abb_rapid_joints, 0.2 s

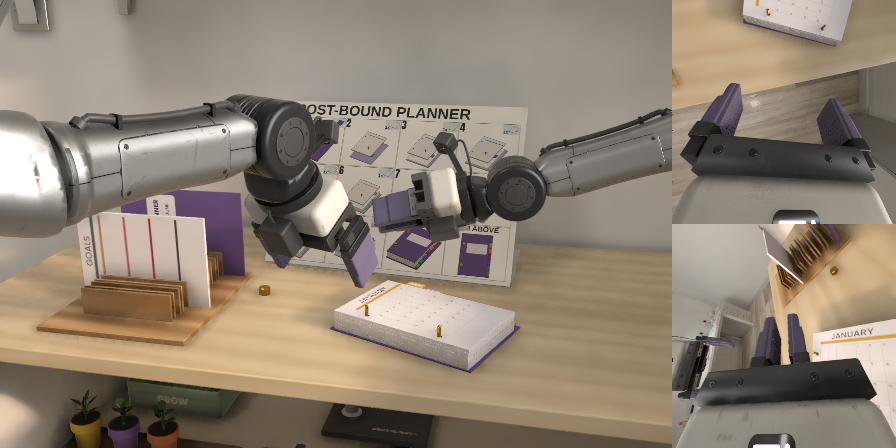R joints -11 47 -58 117 14 5 40, 216 -79 920, 43 87 -25, 61 -49 -62, 13. L joints -44 27 -50 136 -21 -57 4, 60 45 926, 34 -40 -85, -77 -64 0, 94. Torso joints 593. Base. Camera -636 216 1184, 92 -25 -29, -26 -96 -1
T_ROB_R: MoveAbsJ [-11.3,47.3,-57.5,117.3,13.6,4.6,39.9], vmax, fine, tool0;
T_ROB_R: g_MoveTo 12.8;
T_ROB_L: MoveAbsJ [-44.0,26.8,-50.3,136.0,-21.4,-57.0,3.8], vmax, fine, tool0;
T_ROB_L: g_MoveTo 94.0;
Set_torso [593.2];
Set_base [0.0,0.0,0.0];

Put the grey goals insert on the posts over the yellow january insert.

T_ROB_R: MoveAbsJ [-7.2,40.6,-58.6,119.6,9.6,-7.5,35.4], vmax, fine, tool0;
T_ROB_L: MoveAbsJ [-43.9,26.8,-50.3,136.0,-21.3,-57.0,3.8], vmax, fine, tool0;
Set_base [0.0,0.1,0.0];
